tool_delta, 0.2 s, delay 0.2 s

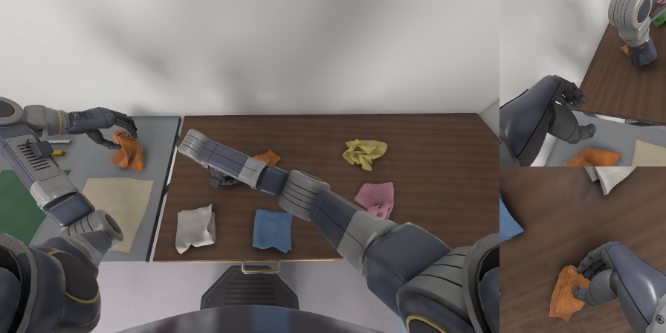R -28 627 368, 79 51 34, -47 86 -20, 22, tips 15 28 124, 21 65 125, 4 65 125, -13 66 122, -28 68 109. L -370 468 391, 19 97 15, -75 25 -61, 40, tips 15 -19 125, 21 -74 126, 4 -75 125, -12 -75 122, -28 -77 109. Base. Head 0 57. Camera 1470, 0 84 54, 100 0 0

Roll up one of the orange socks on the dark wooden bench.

R499505488495500500501t500499500i500501501m500500500r500500500l500499500 L500500500500500500499t500500500i500500500m500500500r500499500l500499500
